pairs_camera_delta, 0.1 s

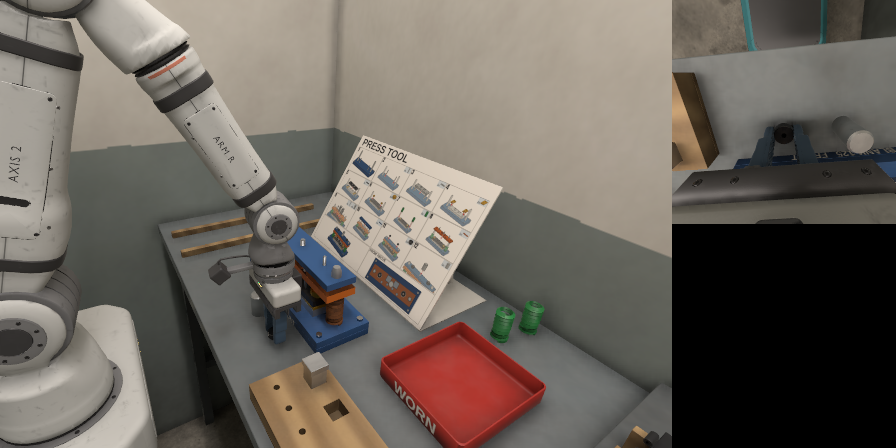R -108 189 678, -4 90 44, -53 -40 75, 25. Base. Camera 490, 4 -90 -44

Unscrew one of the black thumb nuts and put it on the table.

position x=+0 y=+2 z=+1 rotation rx=+0.1 ry=-0.1 rz=-0.2 grip=-24 | base forward=+0 left=+0 turn_left=+0.0
